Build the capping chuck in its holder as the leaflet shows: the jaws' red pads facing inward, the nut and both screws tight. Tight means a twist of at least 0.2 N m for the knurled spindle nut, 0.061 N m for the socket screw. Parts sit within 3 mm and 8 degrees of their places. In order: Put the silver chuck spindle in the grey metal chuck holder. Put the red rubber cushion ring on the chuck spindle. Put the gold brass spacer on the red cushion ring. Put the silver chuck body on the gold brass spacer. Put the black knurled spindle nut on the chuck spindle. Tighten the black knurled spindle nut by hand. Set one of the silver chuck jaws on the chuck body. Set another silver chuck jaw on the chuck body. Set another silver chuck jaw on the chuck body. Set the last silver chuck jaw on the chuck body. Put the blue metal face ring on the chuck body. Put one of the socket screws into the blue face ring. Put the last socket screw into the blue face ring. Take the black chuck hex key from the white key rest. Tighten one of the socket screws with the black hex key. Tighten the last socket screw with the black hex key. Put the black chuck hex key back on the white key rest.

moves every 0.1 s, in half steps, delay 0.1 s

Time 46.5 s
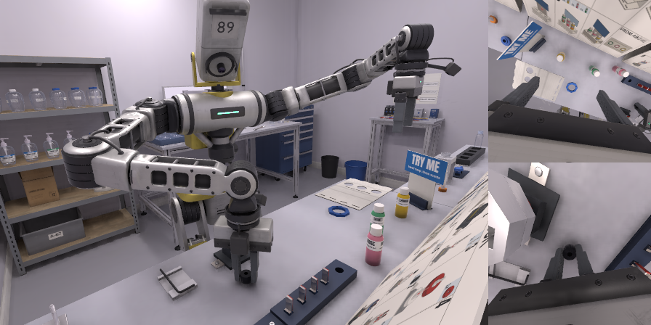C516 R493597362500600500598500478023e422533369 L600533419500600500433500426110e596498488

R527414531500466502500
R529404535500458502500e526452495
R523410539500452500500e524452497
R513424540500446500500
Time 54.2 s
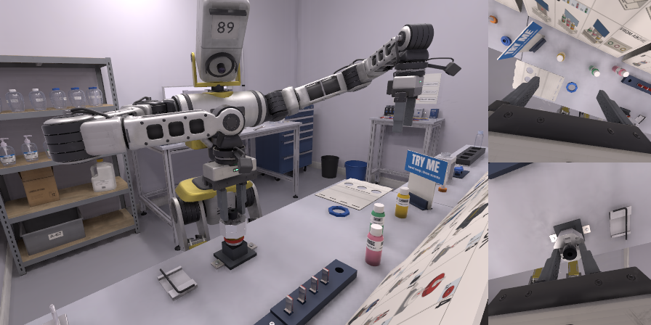C516 R487573385500600500434500425036e416522369 L600533419500600500433500426110e596498488

R500500500500382500500
R500500500500382500500
R500500500500382500500e500496500
R500500500500382500500
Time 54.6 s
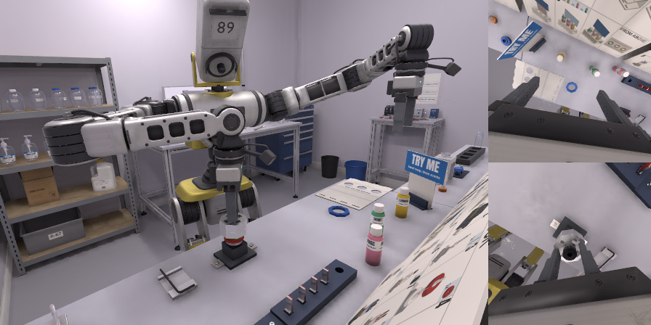C516 R487573385499600500516500401036e417522369 L600533419500600500433500426110e596498488

R500500500500382498500
R498500500500380500500
R498500500500380500500
R500500500500382500500
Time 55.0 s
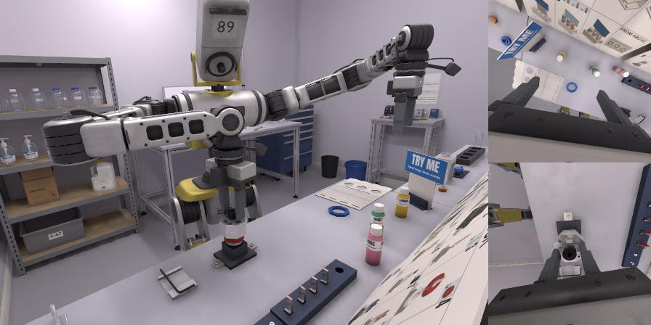C516 R486573384500600500587500451036e416523369 L600533419500600500433500426110e596498488

R500500500500382500500e502494500
R500500500500382500500
R500500500500382500500
R500500500500382500500
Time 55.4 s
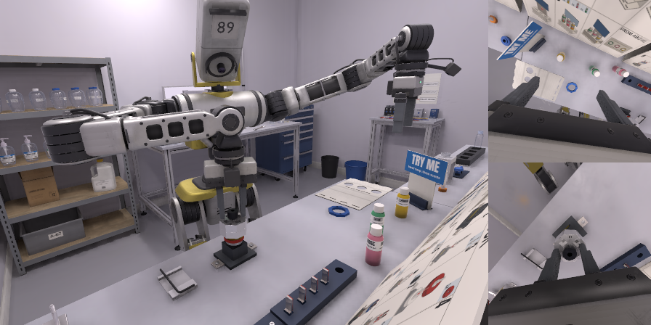C516 R486573385500600500593500536036e416522369 L600533419500600500433500426110e596498488

R500500500500382500500
R500500500500382500500
R500500500498382500500e502494500
R500500500498408500500
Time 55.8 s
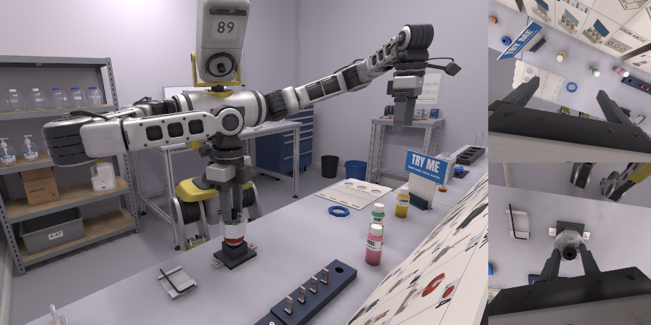C516 R486573385500600501531499595036e416523369 L600533419500600500433500426110e596498488

R500500500500454500500
hold
hold
R500500500500502500464
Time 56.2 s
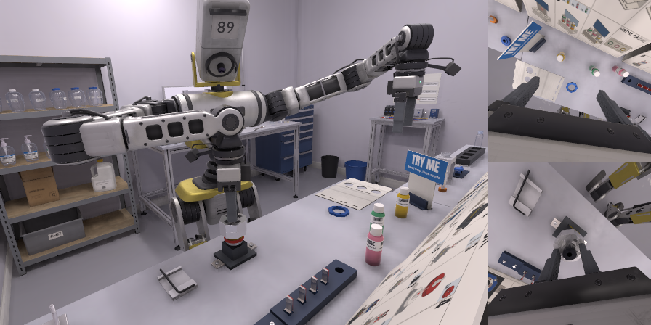C516 R486573385500600500500500600036e416522369 L600533419500600500433500426110e596498488

hold
hold
hold
R500500500500508500500
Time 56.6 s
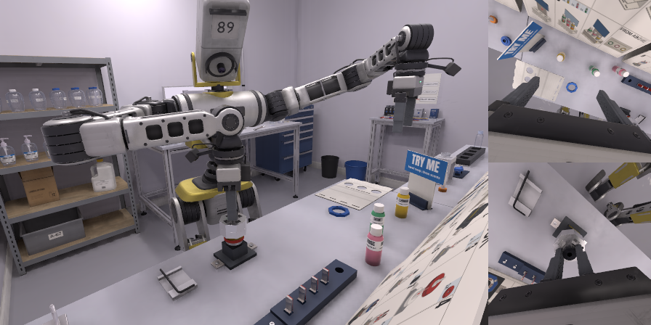C516 R486573385500600500501500600023e416522369 L600533419500600500433500426110e596498488

R500500500500548500500
R500500500500594500500
R500500500500614500500
R500500500500618500500
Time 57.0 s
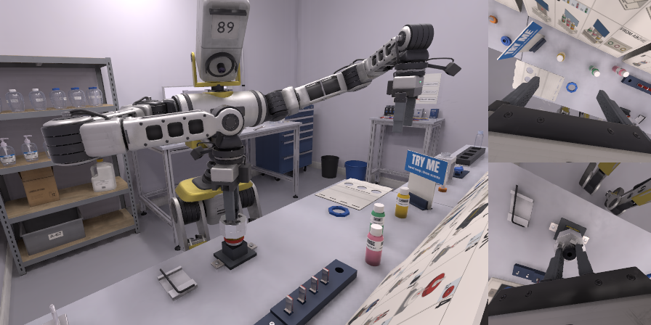C516 R486573385500600500546500589023e416523369 L600533419500600500433500426110e596498488

R500500500500618500500e504496500
R500500500500618500500
R500500500500620500500
R500500500500620500500
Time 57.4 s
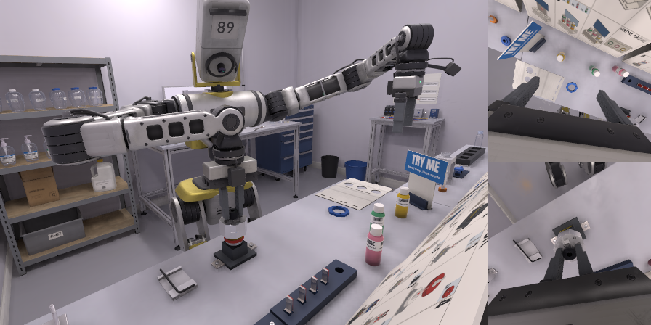C516 R487573385500600500595500532023e416522369 L600533419500600500433500426110e596498488

R500500500500618500500e502498500
R500500500500618500500
R500500500500620498500
R500500500500620498500e496496500
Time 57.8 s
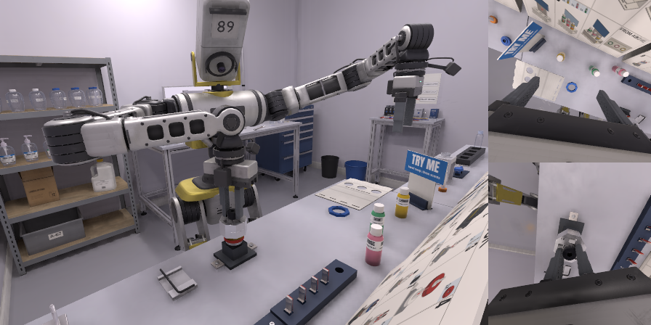C516 R487573385500600500578500437023e416523369 L600533419500600500433500426110e596498488

R500500500500618500500
R500500500500618500500
R500500500500618500500
R500500500500618498500
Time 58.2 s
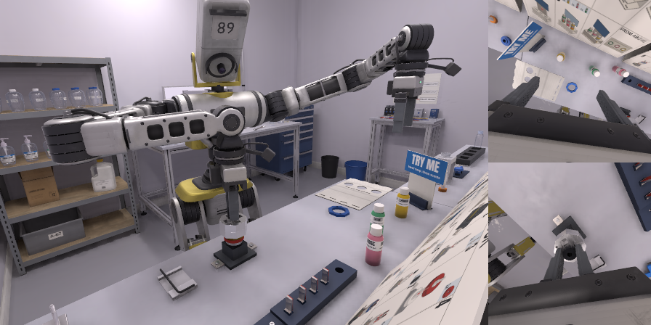C516 R487573385500600500511500401023e416522369 L600533419500600500433500426110e596498488

R500500500500620500500
R500500500500620500500e502496500
R500500500500618500500
R500500500500618500500
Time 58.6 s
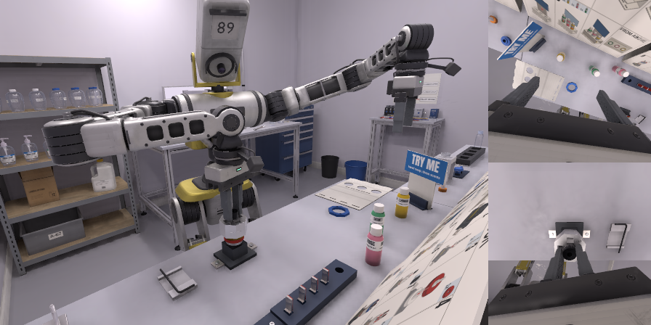C516 R487573384500600500422500437023e416522369 L600533419500600500433500426110e596498488

R500500500500620500500
R500500500500620500500e502496500
R500500500500618500500
R500500500500618500500
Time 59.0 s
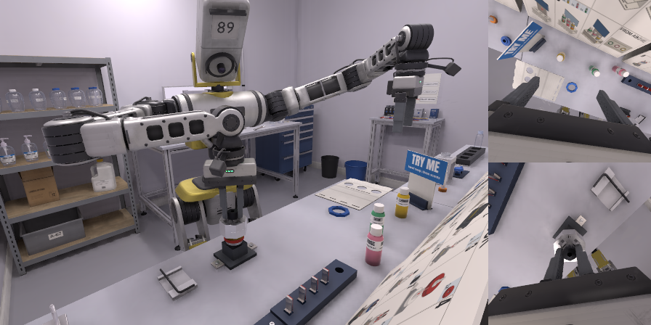C516 R486573384500600500402500520023e416522369 L600533419500600500433500426110e596498488

R500500500500618500500
R500500500500610500500
R500500500500570500500
R500500500500526500500
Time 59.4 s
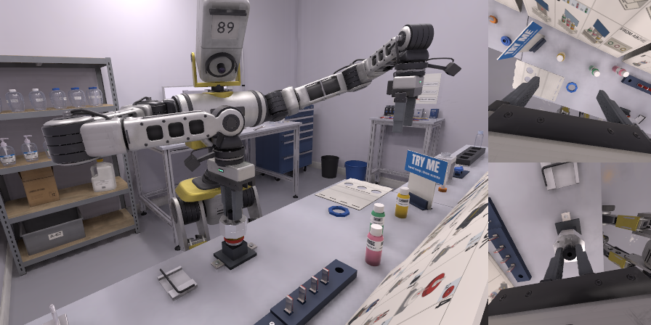C516 R486574384500600500448500585023e416523369 L600533419500600500433500426110e596498488

hold
hold
R500500500500500500513
hold
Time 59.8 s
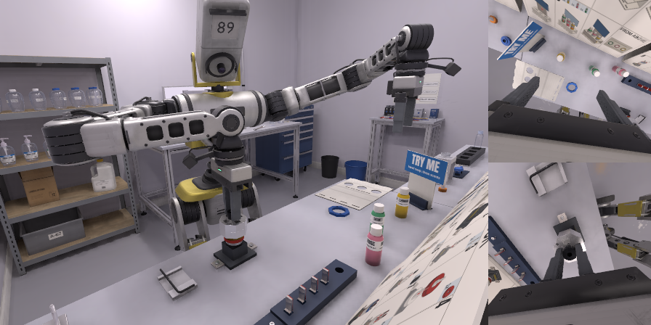C516 R486574384500600500452500588024e416523369 L600533419500600500433500426110e596498488

hold
hold
R500500500500492500500
R500500500500450500500e502494500
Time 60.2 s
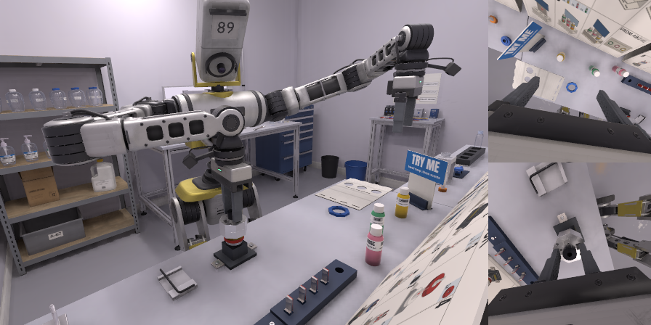C516 R486574384500600500450500587036e416523369 L600533419500600500433500426110e596498488

R500500500500406500500
R500500500500386500500
R500500500500382500500
R500500500500382500500
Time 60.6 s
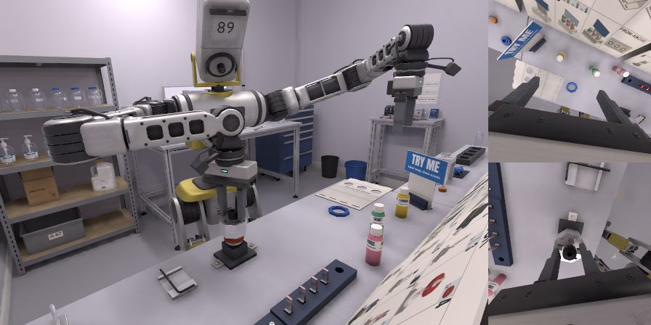C516 R486573384500600500404499527036e416522369 L600533419500600500433500426110e596498488

R500500500500382500500e500498500
R500500500500382500500
R500500500500382498500
R500500500500382500500
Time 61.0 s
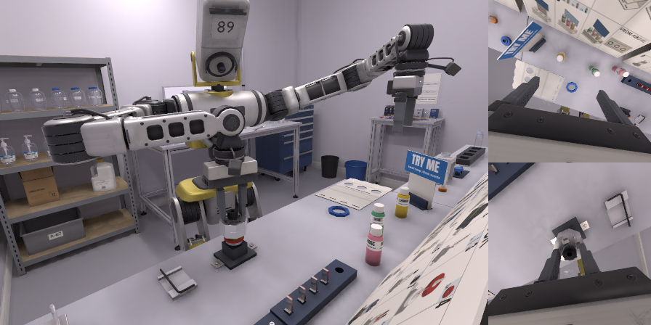C516 R487574385500600500412500452036e416522369 L600533419500600500433500426110e596498488

R500500500500382500500
R500500500500382500500e502496500
R500500500500382500500
R500500500500380500500
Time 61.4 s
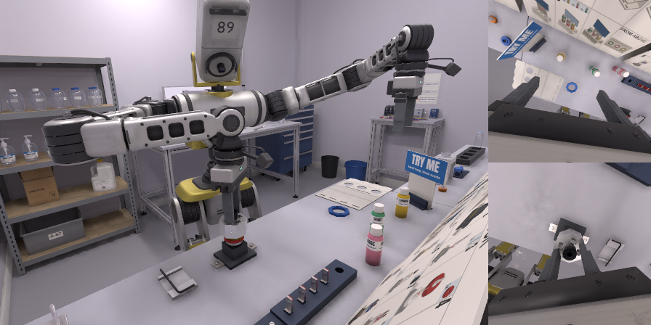C516 R487574384500600500493500400036e416522369 L600533419500600500433500426110e596498488

R500500500500380500500
R500500500500382500500
R500500500500382500500e500496500
R500500500500382500500
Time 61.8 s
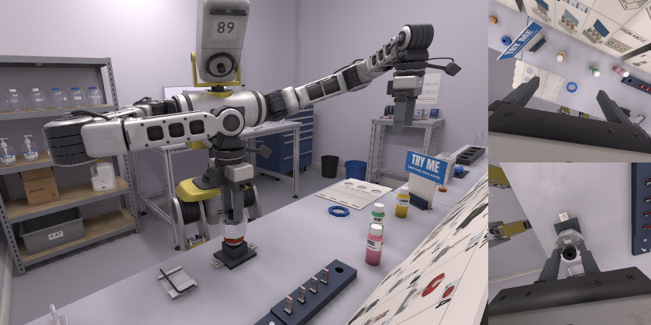C516 R487574385500600500573500432036e416522369 L600533419500600500433500426110e596498488

R500500500500382500500
R500500500500382500500
R500500500500382500500
R500500500500382500500
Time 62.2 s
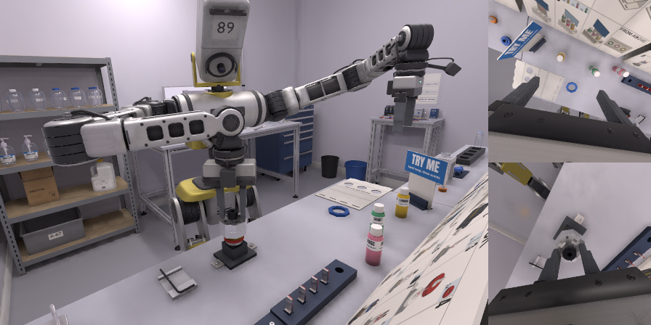C516 R487573384500600500600500502036e416523369 L600533419500600500433500426110e596498488

R500500500500382500500e500494500
R500500500500382500500
R500500500500382500500
R500500500500382500500
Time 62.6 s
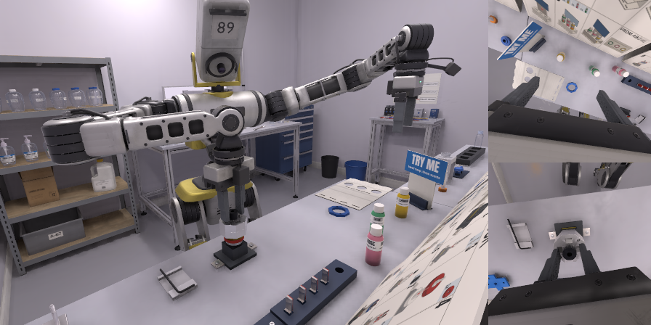C516 R487574385500600500553500585036e416523369 L600533419500600500433500426110e596498488

R500500500500390500500
R500500500500430500500
hold
R500500500498496500500
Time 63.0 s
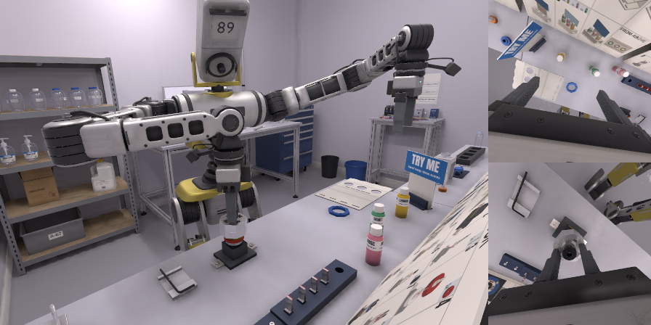C516 R487574385500600501502499600036e416523369 L600533419500600500433500426110e596498488

hold
hold
R500500500500500500464
hold
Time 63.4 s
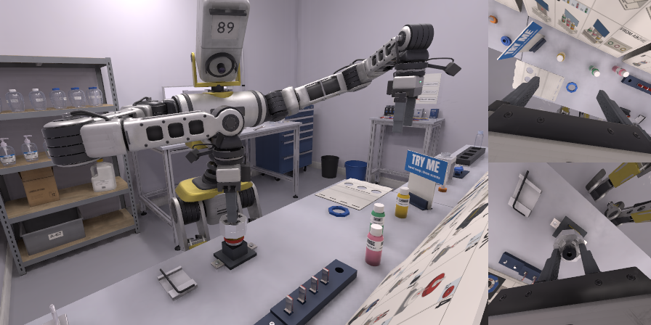C516 R487574385500600500502500600035e416523369 L600533419500600500433500426110e596498488

hold
hold
R500500500500510500500
R500500500500550500500
R500500500502592500500e500494500
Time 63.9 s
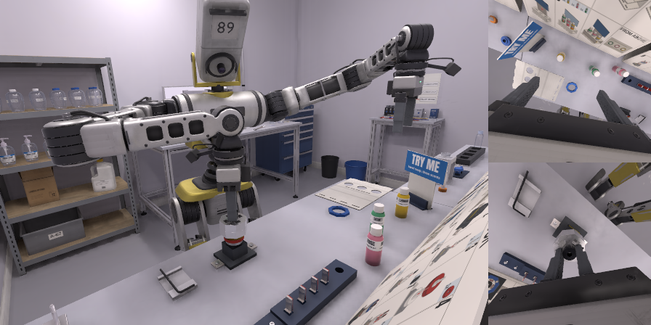C516 R487574385500600500509500600023e416523369 L600533419500600500433500426110e596498488

R500500500502614500500
R500500500500618500500
R500500500500618500500
R500500500500618500500
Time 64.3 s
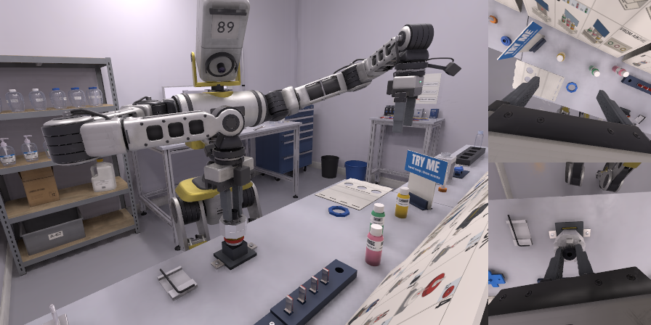C516 R487574384500600500580500560023e416523369 L600533419500600500433500426110e596498488

R500500500500618500500
R500500500500618498500e496494500
R500500500500620498500
R500500500500620500500
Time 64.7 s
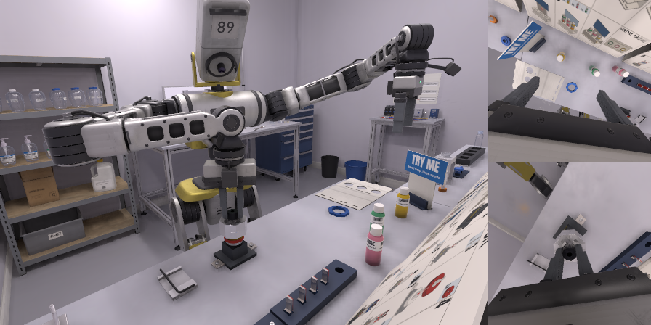C516 R486574384500600500599500487023e416522369 L600533419500600500433500426110e596498488

R500500500500618500500
R500500500500618498500
R500500500500618498500
R500500500500618500500e502494500
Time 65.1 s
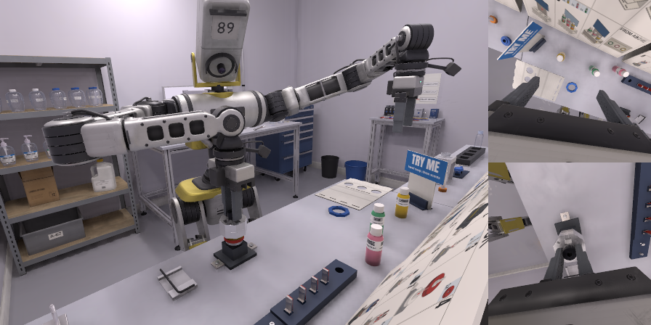C516 R486574384500600500542500409023e416523369 L600533419500600500433500426110e596498488

R500500500500618500500
R500500500500618500500
R500500500500618500500
R500500500500618500500
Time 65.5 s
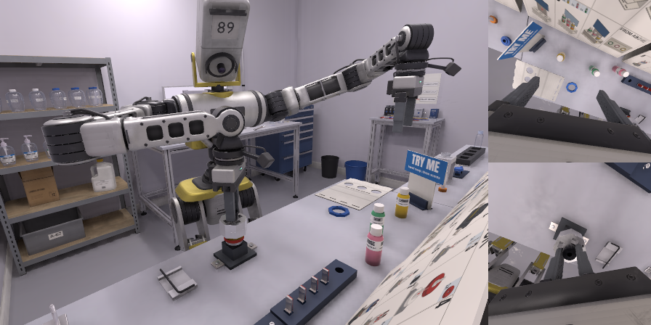C516 R486574384500600501457500410023e416522369 L600533419500600500433500426110e596498488

R500500500500618500500
R500500500500620500500e500494500
R500500500500620500500
R500500500500618500500
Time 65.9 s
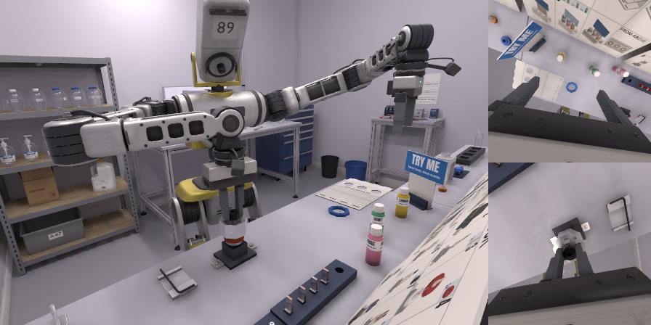C516 R486574385500600501403500477023e416522369 L600533419500600500433500426110e596498488

R500500500500618500500
R500500500500618500500
R500500500500618500500
R500500500500610500500e502494500
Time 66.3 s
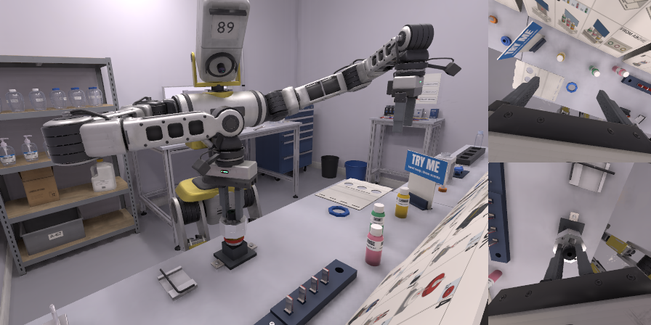C516 R487574385500600500420500560023e416523369 L600533419500600500433500426110e596498488

R500500500500570500500
hold
R500500500500504500500
hold
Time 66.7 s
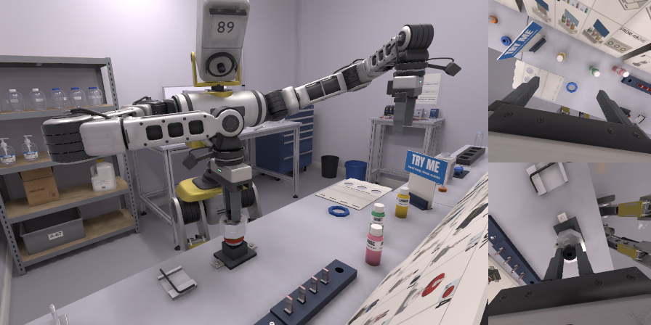C516 R487574385500600500452500588023e416522369 L600533419500600500433500426110e596498488

hold
R500500500500500500513
hold
hold
hold
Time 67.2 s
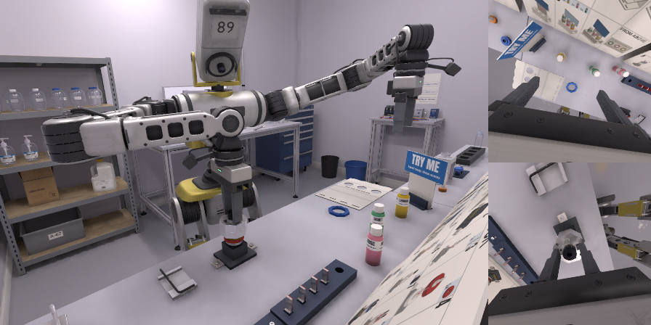C516 R487574384500600500452500588036e416522369 L600533419500600500433500426110e596498488

R500500500500492500500
R500500500500450500500
R500500500500406500500
R500500500500386500500
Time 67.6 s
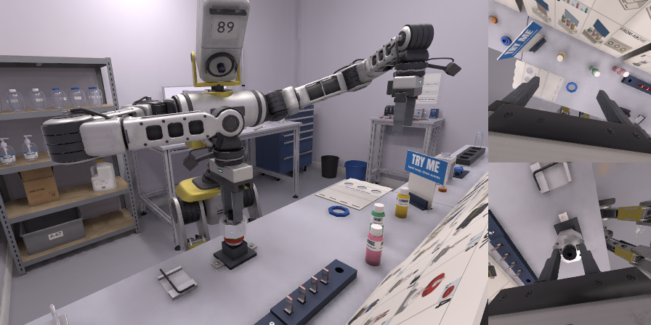C516 R487574385500600500439500579036e416522369 L600533419500600500433500426110e596498488

R500500500498382500500
R500500500498382500500
R500500500500382500500
R500500500500382500500e500494500
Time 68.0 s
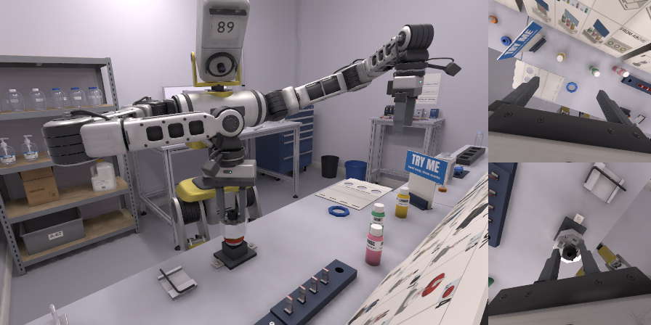C516 R487574385500600500400500494036e416523369 L600533419500600500433500426110e596498488

R500500500500382500500
R500498500500382500500
R500500500500382500500
R500500500500382500500
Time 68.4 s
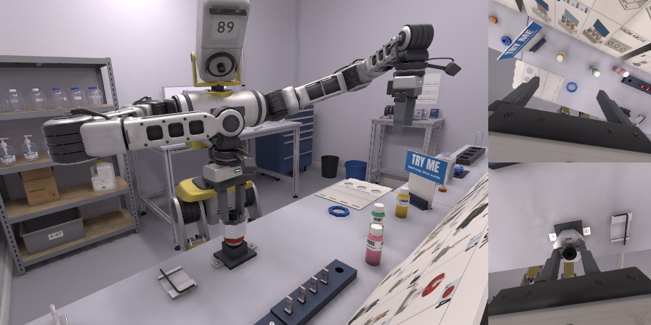C516 R487574385500600500442500419036e416522369 L600533419500600500433500426110e596498488

R500500500500380500500
R500500500500380500500
R500500500500382500500e502496500
R500500500500382500500
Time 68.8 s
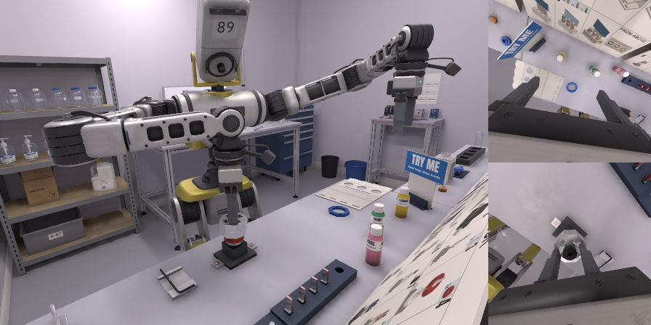C516 R487574385500600500527500404036e416523369 L600533419500600500433500426110e596498488

R500500500500382500500
R500500500500382500500
R500500500500382500500
R500500500500382500500e500498500
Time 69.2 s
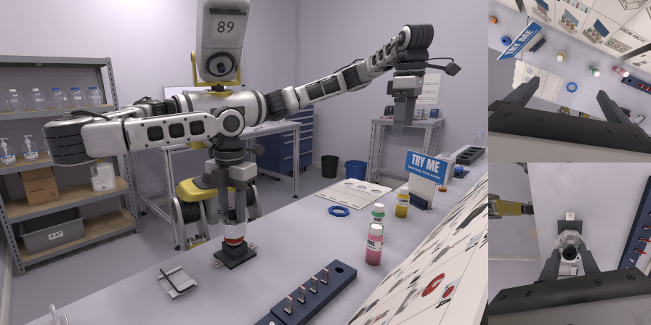C516 R487574385500600500591500459036e416523369 L600533419500600500433500426110e596498488

R500500500500382500500
R500500500500382500500
R500500500500382500500
R500500500500382500500
